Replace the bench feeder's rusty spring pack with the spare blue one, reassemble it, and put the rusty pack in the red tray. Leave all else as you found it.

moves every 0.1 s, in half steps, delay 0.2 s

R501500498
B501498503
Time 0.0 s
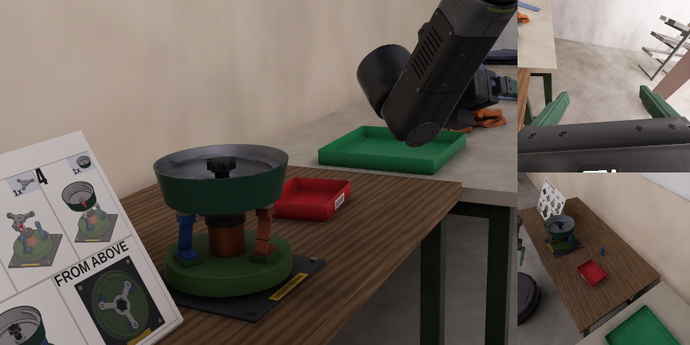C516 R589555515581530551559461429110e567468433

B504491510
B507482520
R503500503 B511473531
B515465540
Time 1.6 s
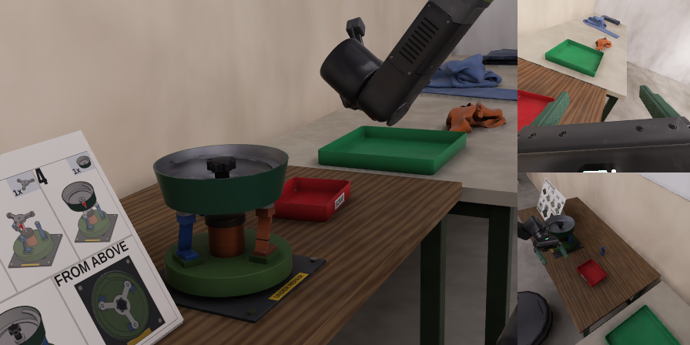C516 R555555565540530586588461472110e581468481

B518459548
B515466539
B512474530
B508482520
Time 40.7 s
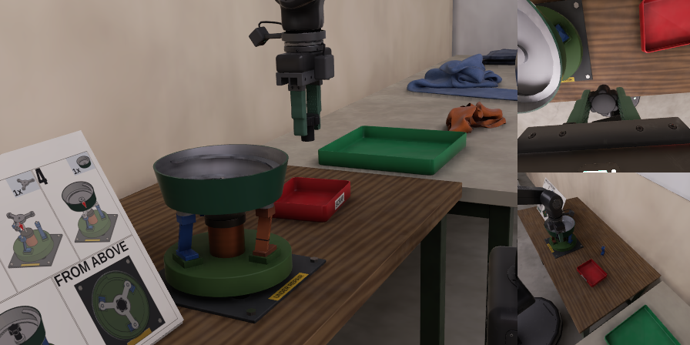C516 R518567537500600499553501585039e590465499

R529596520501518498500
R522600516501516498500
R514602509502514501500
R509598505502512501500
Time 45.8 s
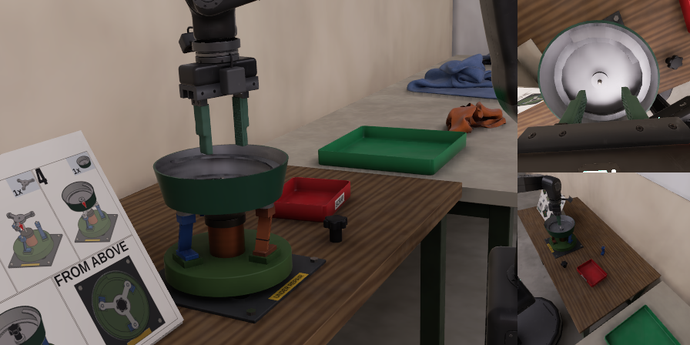C516 R482565510501600500579499561054e567472494

hold
hold
hold
R504498501
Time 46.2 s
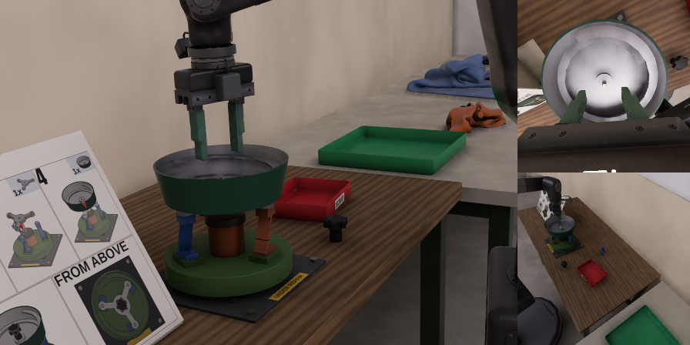C516 R482566510500600500579500561054e566472494

hold
R504498501
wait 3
R504522499500502500500
R504544499500504500500
R502550501500504500500
R500540500
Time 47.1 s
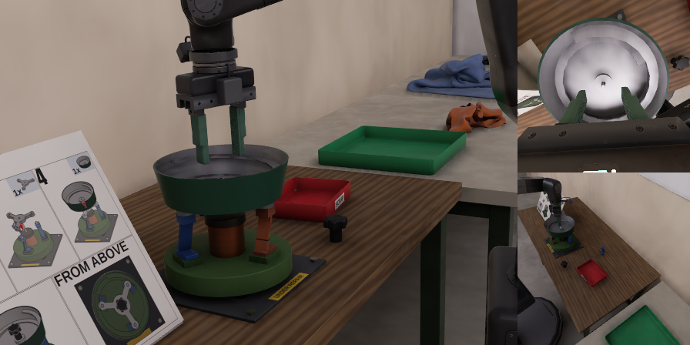C516 R482569510500600500580500560054e565473494

R502538501
R502534501
R502520501
hold
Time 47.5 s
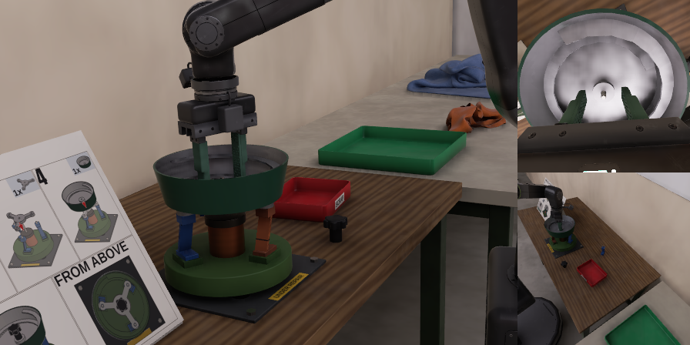C516 R482579510500600500581500559054e561474494

hold
R502498501500500500460
R502500501500500500460
R502500501500500500460
hold
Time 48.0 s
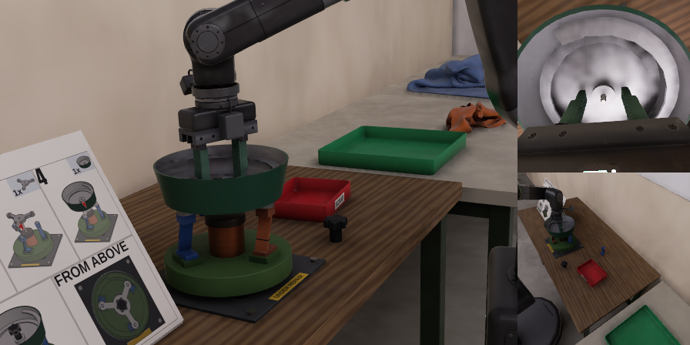C516 R482580510500600500581500559054e560475494

hold
R504498499500500500467
hold
hold
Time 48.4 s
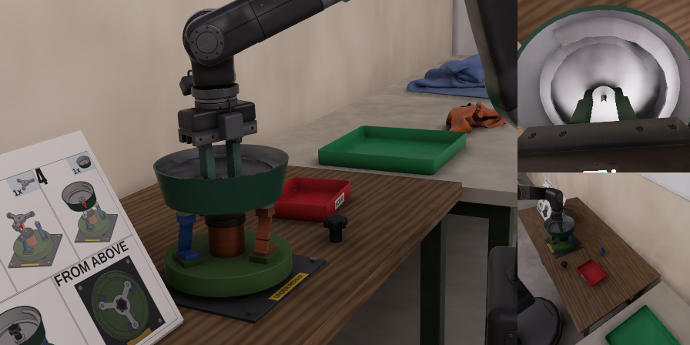C516 R482581510500600500581500559033e560475494

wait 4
R502474501
R502450501
R501430503
R493426508
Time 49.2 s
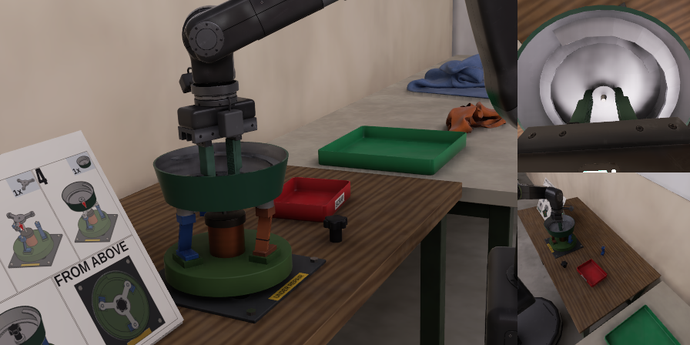C516 R482578510501600500581499559033e561475494

R472436529
R448454550499498502500
R433484564499496502500
R429506567
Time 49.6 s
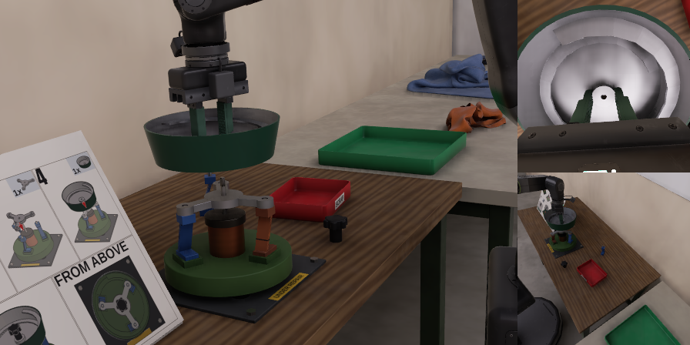C516 R478565514501600500580500559033e563473495

R429520567500498500500
R429524567500496500500
R429528567502496501500
R431530568502496501500
